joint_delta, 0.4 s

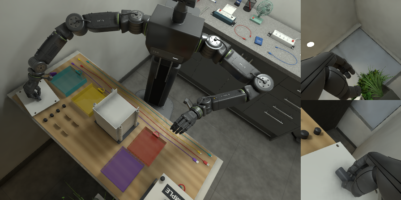R joints 82 70 -116 52 118 -25 -13, 528 -629 41, 0 0 -100, 96 -28 0, 7, tips 15 29 104, 18 50 106, 3 47 105, -11 45 102, -23 45 92. L joints 85 69 -103 126 -46 -35 125, 546 146 281, 75 -44 -50, -43 25 -86, 26, tips 13 -20 104, 17 -59 105, 3 -58 105, -10 -59 102, -23 -61 92. Torso joints 799. Base. Camera 890 41 1010, -52 -4 -85, -30 94 14

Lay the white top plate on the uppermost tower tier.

R675575450657334417610493t500533482i498478490m501491495r500497499l500500500 L498500500500497499502501t500500500l500500500 T501 B500500500
